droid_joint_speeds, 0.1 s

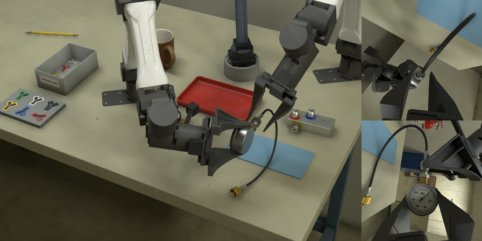R joints 4 22 117 -25 19 50, 447 -98 141, 22 97 -13, -27 19 95, 62. L joints 41 13 100 16 79 17, 397 -53 138, 45 -64 -62, 58 74 -34, 40. Camera 1406 -337 969, -78 9 -62, 13 99 -3

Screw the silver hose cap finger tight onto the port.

[0.00, 0.00, 0.00, 0.00, 0.00, 0.00, 0.24, -0.51, -0.03, 1.01, -1.85, -1.26, 1.41, 0.47]
